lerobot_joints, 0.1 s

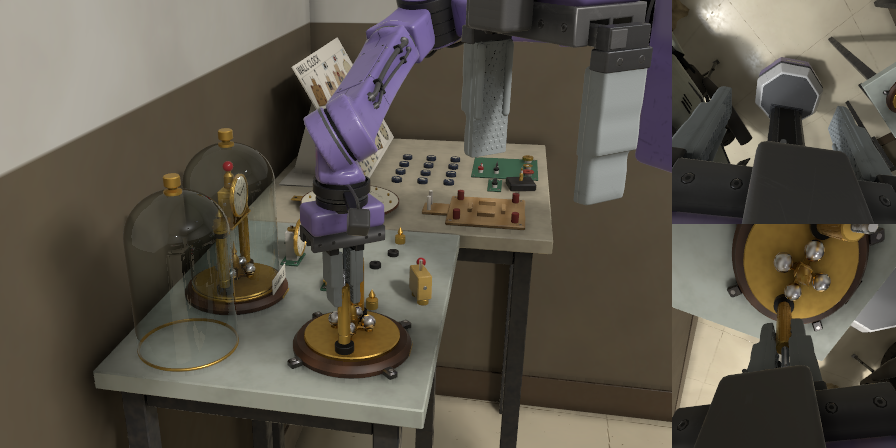R joints 86 69 75 111 -73 -87 163, 451 -309 107, 0 0 -100, -100 6 0, 14. L joints 142 19 46 82 -9 -99 69, 531 125 414, 0 0 -100, 0 -100 0, 94. Torso joints 821. Base. Camera 836 473 551, -40 -84 -37, -90 44 -2
{"right_j1.pos": 85.9, "right_j2.pos": 68.7, "right_j3.pos": 74.7, "right_j4.pos": 110.8, "right_j5.pos": -73.3, "right_j6.pos": -86.8, "right_j7.pos": 162.5, "right_grip.pos": 15, "left_j1.pos": 142.0, "left_j2.pos": 19.2, "left_j3.pos": 45.9, "left_j4.pos": 81.7, "left_j5.pos": -8.6, "left_j6.pos": -99.0, "left_j7.pos": 69.4, "left_grip.pos": 100, "t1.pos": 820.7, "forward.pos": 0.0, "left.pos": 0.0, "turn_left.pos": 0.0}

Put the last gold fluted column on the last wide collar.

{"right_j1.pos": 85.9, "right_j2.pos": 68.7, "right_j3.pos": 74.7, "right_j4.pos": 110.9, "right_j5.pos": -73.3, "right_j6.pos": -86.7, "right_j7.pos": 162.5, "right_grip.pos": 31, "left_j1.pos": 142.0, "left_j2.pos": 19.2, "left_j3.pos": 45.9, "left_j4.pos": 81.7, "left_j5.pos": -8.6, "left_j6.pos": -99.0, "left_j7.pos": 69.4, "left_grip.pos": 100, "t1.pos": 820.6, "forward.pos": 0.1, "left.pos": 0.0, "turn_left.pos": 0.0}
